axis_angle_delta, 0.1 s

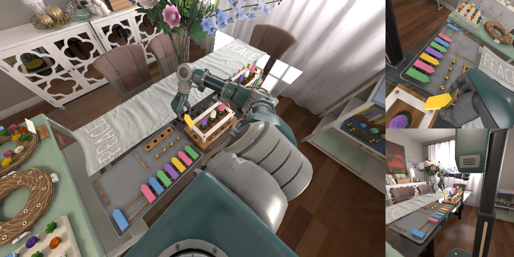R 401 -312 192, -20 -16 -97, 3 98 -17, 18, tips 15 24 125, 15 69 126, 7 45 65, -10 43 58, -21 41 53. Base. Head -46 60. Camera 98 -53 754, 34 -35 -87, -72 -69 0

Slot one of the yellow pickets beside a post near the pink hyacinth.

position: 1.1 -5.6 0.5; rotation: -0.92 0.26 0.29 0.2; gripper: 0.2; thumb: 0.1 0.6 -0.1; index: 0.1 -0.6 -0.1; middle: 0.0 0.0 0.0; ring: 0.0 0.0 0.0; little: 0.0 0.0 0.0
base: 0.0 0.0 0.0
